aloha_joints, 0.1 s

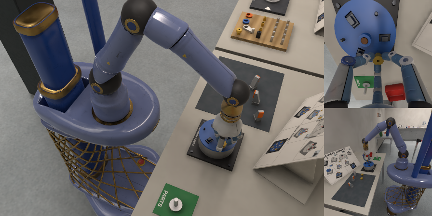R joints 2 22 2 106 -2 52 33, 499 -1 946, 0 -1 -100, 85 -52 1, 19, tips 0 -17 146, 15 9 146, -16 8 146. Torso joints 509. Base. Camera 550 -569 1817, -27 56 -78, 91 42 -2
[0.032, 0.388, 0.042, 1.846, -0.032, 0.907, 0.573, 0.14, 0.000, -0.017, 0.146, 0.015, 0.009, 0.146, -0.016, 0.008, 0.146, 0.509, 0.000, 0.000, 0.000]

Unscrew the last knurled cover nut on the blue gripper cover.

[0.118, 0.389, 0.144, 1.845, -0.074, 0.909, 0.096, 0.03, 0.000, -0.006, 0.141, 0.001, 0.000, 0.138, 0.000, 0.001, 0.138, 0.509, 0.000, 0.000, 0.000]
